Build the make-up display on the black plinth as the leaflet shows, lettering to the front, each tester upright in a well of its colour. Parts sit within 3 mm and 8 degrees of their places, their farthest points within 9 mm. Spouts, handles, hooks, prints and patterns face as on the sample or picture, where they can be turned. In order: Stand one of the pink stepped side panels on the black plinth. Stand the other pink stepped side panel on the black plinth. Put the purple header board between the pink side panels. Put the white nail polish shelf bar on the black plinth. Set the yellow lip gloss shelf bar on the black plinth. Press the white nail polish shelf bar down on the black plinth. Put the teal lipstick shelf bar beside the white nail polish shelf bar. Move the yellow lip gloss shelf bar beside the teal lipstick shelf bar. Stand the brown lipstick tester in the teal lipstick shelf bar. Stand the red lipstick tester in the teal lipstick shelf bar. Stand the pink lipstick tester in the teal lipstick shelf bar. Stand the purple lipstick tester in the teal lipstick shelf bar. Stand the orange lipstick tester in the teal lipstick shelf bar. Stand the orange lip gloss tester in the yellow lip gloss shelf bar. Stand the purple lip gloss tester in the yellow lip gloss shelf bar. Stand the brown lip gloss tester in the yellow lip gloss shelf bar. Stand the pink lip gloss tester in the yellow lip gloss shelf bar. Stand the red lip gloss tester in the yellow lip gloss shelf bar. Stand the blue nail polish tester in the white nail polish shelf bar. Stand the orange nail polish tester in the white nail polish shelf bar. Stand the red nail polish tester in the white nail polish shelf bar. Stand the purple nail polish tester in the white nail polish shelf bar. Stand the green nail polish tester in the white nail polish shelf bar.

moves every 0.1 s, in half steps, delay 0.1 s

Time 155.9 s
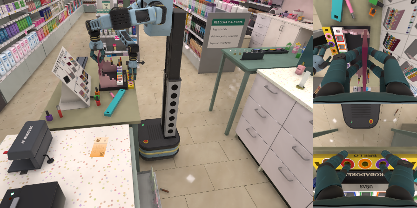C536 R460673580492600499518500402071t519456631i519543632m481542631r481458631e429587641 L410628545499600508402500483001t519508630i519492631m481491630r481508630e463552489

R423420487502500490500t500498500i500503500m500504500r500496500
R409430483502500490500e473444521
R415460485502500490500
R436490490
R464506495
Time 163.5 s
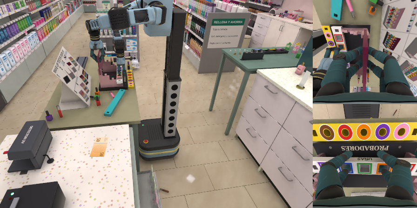C536 R441666576500600501516501401054t519465631i519535631m481539631r481459632e425580645 L409627547499600507402500482001t519509631i519492630m481491630r481508630e461552490

L502498514
L504500512
L504500508
L504500504
R502496506
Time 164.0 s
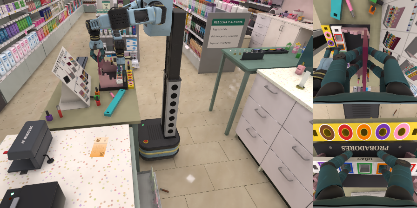C536 R441666576500600501517501401054t519465631i519535631m481540631r481460632e425580645 L409627547498600507402500483001t519509631i519492630m481491630r481508630e461552490

hold
Rm500456487
Rr500544486
hold
L504498506
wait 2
L504500506
L504504504504500500500
L506506502506500500500
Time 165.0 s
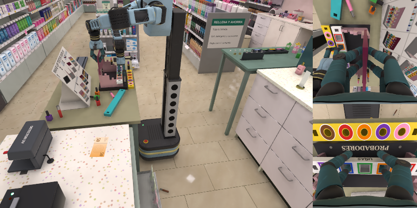C536 R441666577500600501517501401054t519465631i519535631m481540631r481460632e425580644 L409628547498600508402500483001t518509631i519492630m481491630r481508630e462552490

L506510500508500502500
L506510500508502502500
L506510500508502502500
L506506502
hold
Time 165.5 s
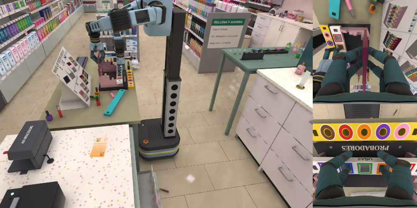C536 R441666577500600502517502401054t519465631i519535631m481540631r481460632e425580644 L409630546497599512401500483001t518509631i519492630m481491630r481508630e463554488

L506504504
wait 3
L504508504
L504510504
L504512504
L504516504
L504518504
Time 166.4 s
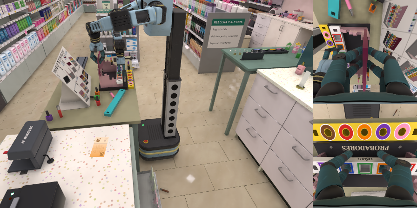C536 R441666577500600502517502401054t519465631i519535631m481540631r481460632e425580644 L409630546497599512401499483001t518509631i519492630m481491630r481508630e463554488

L504520504t500470479i500540465m500541465r500460466
hold
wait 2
R502496502 L504514504
R502494502 L506510504
R502490502504500502500 L504504504
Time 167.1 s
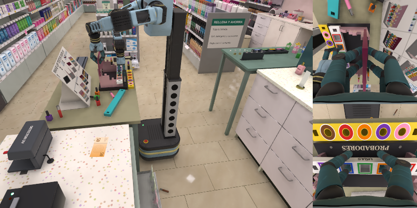C536 R441666577500600502517502401054t519465631i519535631m481540631r481460632e425580644 L409630546497599512401499483000t518508629i519492630m481491630r481508630e463554488

R502486502 L504502504t500477487i500533477m500534477r500467477
R502482502 L504500504t500492496i500513494m500513494r500488494
R502480502 L506500504t500501500i500499500m500499500r500501500
R502478504500500500500 Lt500503500i500497500m500497500r500503500
R502476504 Lt500504500i500495500m500495500r500505500
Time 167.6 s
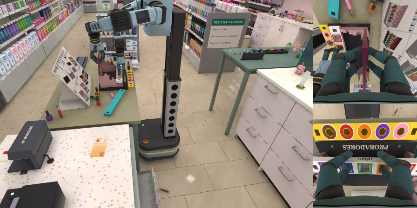C536 R440664577500600502517502401054t519465631i519535631m481540631r481460632e425579644 L409630546498599512401500483003t518510630i519490630m481490631r481510631e464554488

R502476504498500500500 L504500504t500509500i500490500m500490500r500509500
R502478504 Lt500511501r500510500
Lt500507501m500494500r500506500
L500498504t500502501i500498500
R500496502 L498500514498498500500
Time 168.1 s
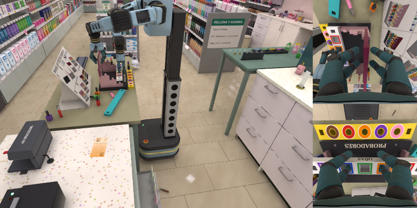C536 R441660577500600501517501401054t519465631i519535631m481540631r481460632e424577646 L410630546498599513401500483024t518521631i519481631m481480631r481520631e464554488

L497500530496498498500
L494500550494500498500
L490500566490500498500e450494550
L489500574490500498500e442492564
L489500578488500498500
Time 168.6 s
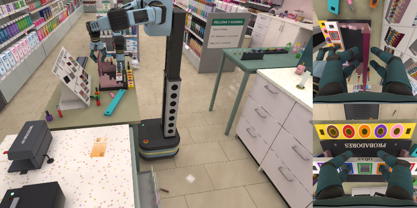C536 R440660577500600501517501401054t519465631i519535631m481540631r481460632e424577646 L408630552499599510401500483024t518520631i519480631m481480631r481520631e459554493

L491500578488500498500
L491500574488500498500
L492500564
L494500552494500500500
L497500532
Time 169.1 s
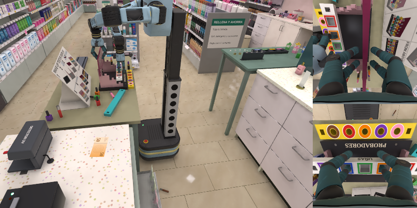C536 R440660577500600501517501401054t519465631i519535631m481540631r481460632e424577646 L406630567500600502402501483024t518520631i519480631m481480631r481520631e448553506

hold
hold
hold
hold
hold
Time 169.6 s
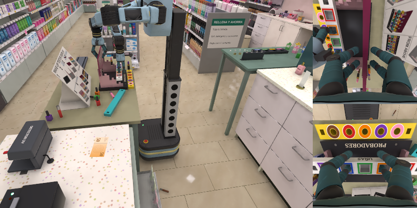C536 R440660577500600501517501401054t519465631i519535631m481540631r481460632e424577646 L405630571500600500402500483024t518520631i519480631m481480631r481520631e446553510

hold
L502500500
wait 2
L502502500t500495500i500504500m500505500r500496500
L500502500
Lt500495500r500496500
Lt500495500i500504500m500505500r500496500
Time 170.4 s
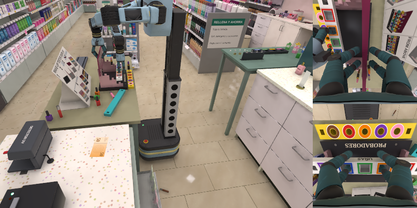C536 R440660577500600501517501401054t519465631i519535631m481540631r481460632e424577646 L405631570500600500402500483017t518516631i519483631m481483631r481517631e446553510

Lt500495500m500505500r500496500
Lt500495500i500504500r500496500
Lt500495500i500504500m500505500r500496500
Lt500495500m500499500r500496500
Lt500500499i500504501m500499500r500496501
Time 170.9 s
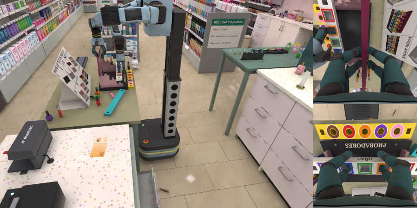C536 R440660577500600501517501401054t519465631i519535631m481540631r481460632e424577646 L405631570500600500402500483006t518510632i519488631m481488631r481512631e446554510

Lt500500499i500499500r500496500
Lr500495500
Lt500493497i500510496m500510496r500492496
Lt500481491i500528485m500527485r500474485
Lt500472482i500541470m500540470r500462469
L504500502t500471480i500542465m500542466r500459464
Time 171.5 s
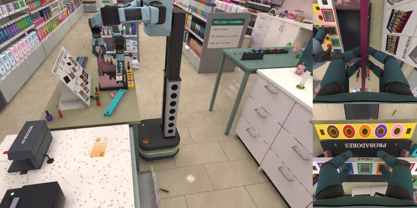C536 R440660577500600501517501401054t519465631i519535631m481540631r481460632e424577646 L405631570500600500402500483001t518507630i519490630m481490630r481507630e446554510

L502504502r500460465
L504508502m500541467
L504510502
L504514502
L502518502
L502522500
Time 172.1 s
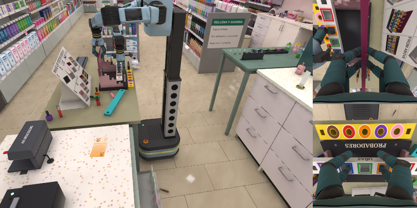C536 R441660577500600501517501401054t519465631i519535631m481540631r481460632e424577646 L405631570500600500402500483001t518507630i519490630m481490630r481507630e446554510

L504526500
hold
L502526500
hold
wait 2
L504522500
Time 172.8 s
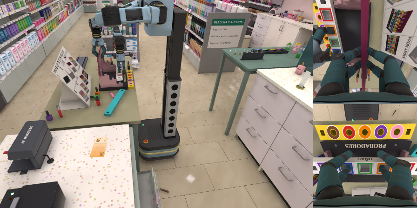C536 R441660577500600501517501401054t519465631i519535631m481540631r481460632e424577646 L405632570499600501402500483000t518507629i519490630m481490630r481507630e446554510

L504516500
L504510500
L504504502
L504500502
L504496502
L504494502
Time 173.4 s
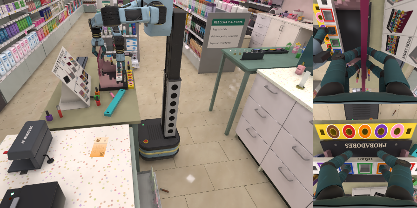C536 R440660577500600501517501401054t519465631i519535631m481540631r481460632e424577646 L405631570500600500402500483001t518507629i519490630m481490630r481507630e446554510

hold
hold
hold
hold
L502494500
L502492500
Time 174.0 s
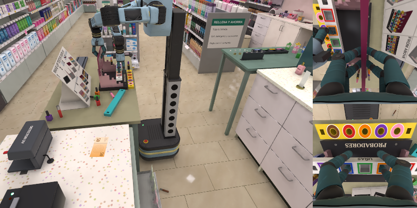C536 R440660577500600501517501401054t519465631i519535631m481540631r481460632e424577646 L405631571500600500402500483001t518507629i519490630m481490630r481507630e446554510

hold
hold
L504496502500500500500
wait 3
L502502500
L502508500
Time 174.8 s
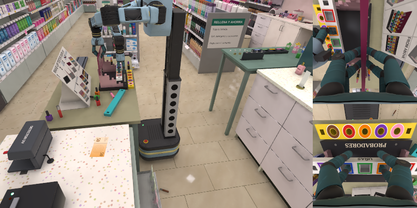C536 R440660577500600501517501401054t519465631i519535631m481540631r481460632e424577646 L405630570500600500402500483001t518507629i519490630m481490630r481507630e446553510

L502514502
L504516502
L504518502
L504524502
L502530502
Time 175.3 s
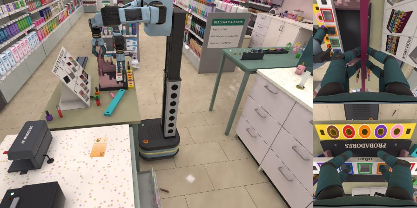C536 R441660577500600501517501401054t519465631i519535631m481540631r481460632e424577646 L405631570500600500402500483001t518507629i519490630m481490630r481507630e446554510

L502534502
hold
L502534502
hold
hold
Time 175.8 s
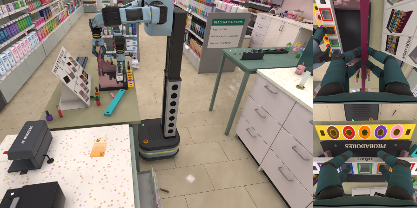C536 R441660577500600501517501401054t519465631i519535631m481540631r481460632e424577646 L405632570499600500402499483000t518507629i519490630m481490630r481507630e446555511

hold
R498502502
R498506502500500504500
R498510500
R498512500500500506500
R496514500500500506500
R496514500500500506500
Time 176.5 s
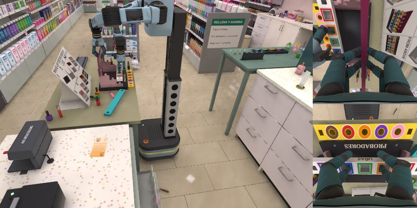C536 R441661577498600501517502401054t519465631i519535631m481540631r481460632e424578645 L405632570499600500402500483000t518507629i519491630m481490630r481507630e446555511

R496514502
R496512502e502498494
R498512502
R498512500
R498514502
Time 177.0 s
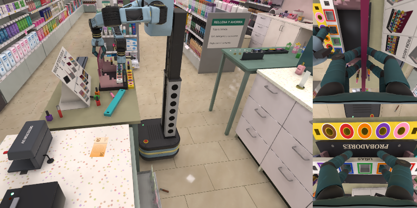C536 R441664577495600501517502401054t519465631i519535631m481540631r481460632e425579644 L405632570499600500402500483000t518507629i519491630m481490630r481507630e446554511

R498514502
R498514502
R498514502
hold
hold
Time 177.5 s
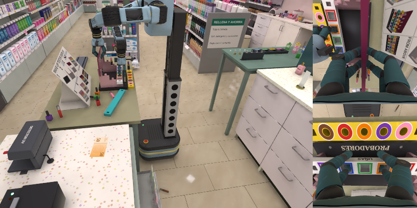C536 R441667577495600501516502401054t519465631i519535631m481540631r481460632e425580643 L405632570499600500402500483000t518507629i519491630m481490630r481507630e446554511

hold
hold
hold
R496500502
R494502502
R492502502
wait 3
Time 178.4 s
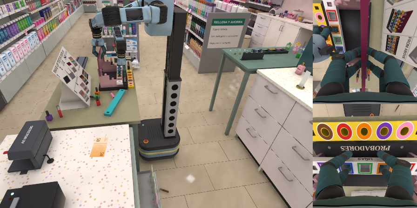C536 R441668577495600501516502401054t519465631i519535631m481540631r481460632e425580643 L405632570499600500402499483000t518507629i519491630m481490630r481507630e446554511

hold
R494504502
R496508502
R496512502
R496514502
R496518502
R496520502
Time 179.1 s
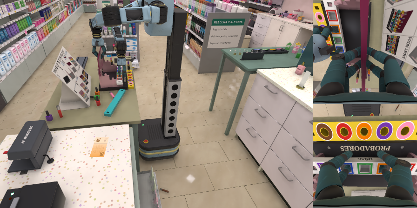C536 R441668577495600501516502401054t519465631i519535631m481540631r481460632e426581643 L405632571499600500402499483000t518507629i519491630m481490630r481507630e446554511

R496524502
R496524500
R496524502
hold
Rm500457487
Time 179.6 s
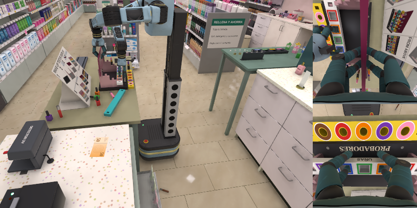C536 R441669576494600500516501401054t519465631i519535631m481539631r481459631e426581643 L405632571499600500402499482000t519507629i519490630m481490630r481507630e446554511

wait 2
R496518504 L500528500
R496514504 L500522500
R496508504 L500516500
R496502502 L500510500
R496498502 L500504500
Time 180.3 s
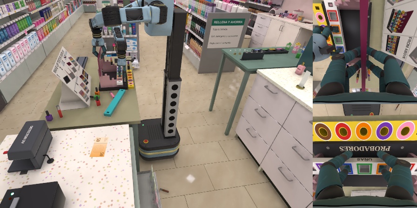C536 R441668576494600501517502401054t519465631i519535631m481539631r481459631e426581643 L405632570500600500402500483001t518507629i519490630m481490630r481507630e446554510

R496494502 L500500500
L502494502
R498494502 L502490502
hold
L502492502
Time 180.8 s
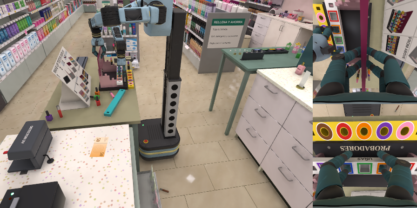C536 R440668576496600501517502401054t519465631i519535631m481540631r481460631e426581643 L405631570500600500402500482001t518507629i519490630m481490630r481507630e446554510

hold
hold
hold
R500494502 L502490500
R502488502 L502482500
R502482502 L502476502
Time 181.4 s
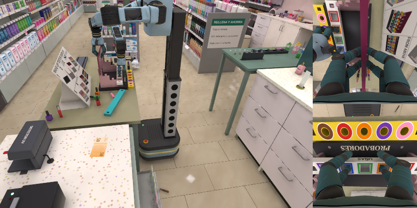C536 R440667576496600502517502401054t519465631i519535631m481540632r481460631e426581643 L405630570501600500402500483001t518507629i519490630m481490630r481507630e446553510

R502476502 L504472502
R502470502 L504464504
R506462502 L502452502
R516448503 L502438504
R526432507e486466508 L502430504
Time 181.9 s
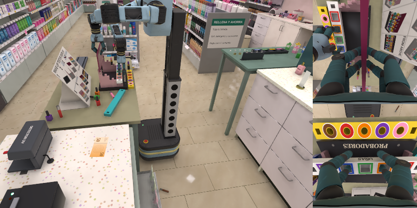C536 R441662576495600502516503401054t519465631i519535631m481541632r481461631e425578643 L405623570501600500402501483001t518507629i519490630m481490630r481507630e447551509

R536422511e486462508 L504424506
R538422511e486462508 L504418504
R536430509 L504426502
R528444505 L502442500
R518464503 L500480500500500496500
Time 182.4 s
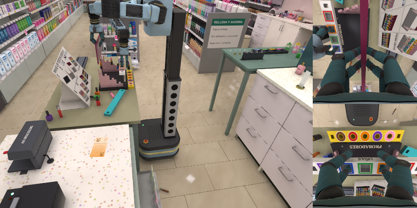C536 R447647578495600501517502401054t519465631i519535631m481541632r481461631e422571645 L405608571500600500402500483001t518507629i519490630m481490630r481507630e448544508

L496508500502500492500
R504492502 L494534500502500486500
L492542500503500484500
L494542500504500486500
L496536500502500488500
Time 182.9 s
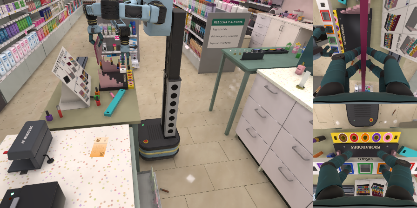C536 R448644578495600501517502401054t519465631i519535631m481541632r481461631e422570645 L404612570508600501402508483001t518507629i519490630m481490630r481507630e447546510

hold
L502510500
hold
hold
hold
L502500502
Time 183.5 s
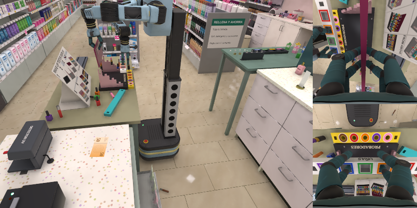C536 R449644578496600501517502401054t519465631i519535631m481541632r481461631e422570645 L403616570512599502402512483001t518507629i519490630m481490630r481507630e446549512

L502502502
L502506502
L502510502
L502512502
L502512502
L504512502
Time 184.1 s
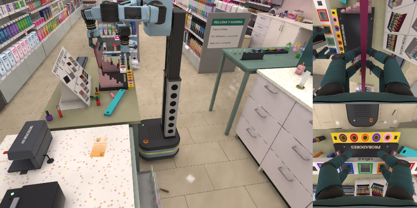C536 R449644578496600501517502401054t519465631i519535631m481541632r481461631e422570645 L403618570512599502402512483001t518507629i519490630m481490630r481507630e446550512

L502510500
L502510500
L500512500
L500512502
L500512502500500500500
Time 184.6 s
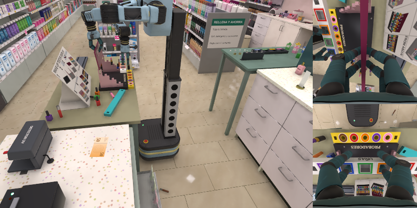C536 R449644578496600501517502401054t519465631i519535631m481541632r481461631e422570645 L403620570512599502402512483001t518507629i519490630m481490630r481507630e446551512

L500514502
L502514500
L502514500
L502512500
L504514500
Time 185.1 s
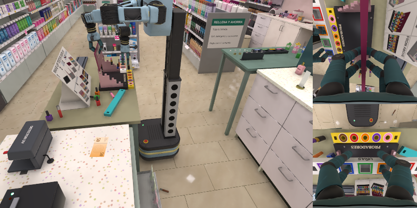C536 R449644578496600501517502401054t519465631i519535631m481541632r481461631e422570645 L402623570512599502402512483001t518507629i519490630m481490630r481507630e445553513

L504516500
L502496498i500541466m500541466r500461466
hold
L502492496
hold
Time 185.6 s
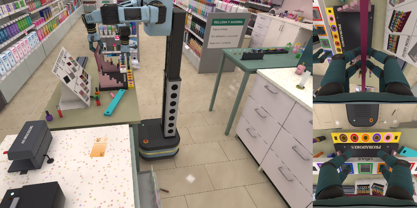C536 R449644578496600501517502401054t519465631i519535631m481541632r481461631e422570645 L402624570512599502402512483001t518507629i519490630m481490630r481507630e445553513

hold
hold
L502498502
L504504500
L504508500
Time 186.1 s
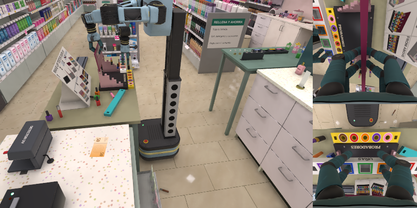C536 R449644578496600501517502401054t519465631i519535631m481541632r481461631e422570645 L402623570512599502402512483001t518507629i519490630m481490630r481507630e445553513

L504512500
L504516500
L502520500
L502518500
L502518500
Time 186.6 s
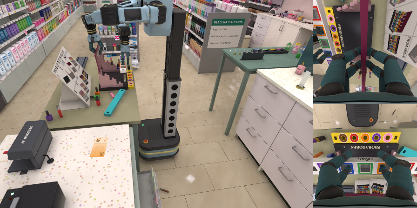C536 R449644578496600501517502401054t519465631i519535631m481541632r481461631e422570645 L402625570512599502402512483001t518507629i519490630m481490630r481507630e445554513

L504516500498500502500
L506516500498500504500
L508516498498500508500
L512516498496500514500
L516514495495500518500
